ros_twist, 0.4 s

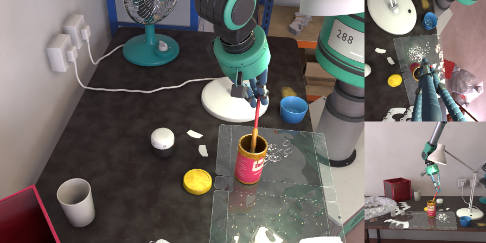R 591 38 212, -42 2 -91, -90 14 42, 13. Camera 1130 454 756, -44 -58 -68, -79 61 0

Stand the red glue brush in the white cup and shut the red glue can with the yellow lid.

twist: {linear: {x: -0.003, y: -0.003, z: 0.028}, angular: {x: 0.00, y: 0.00, z: 0.00}}
gripper: {position: 0.000}
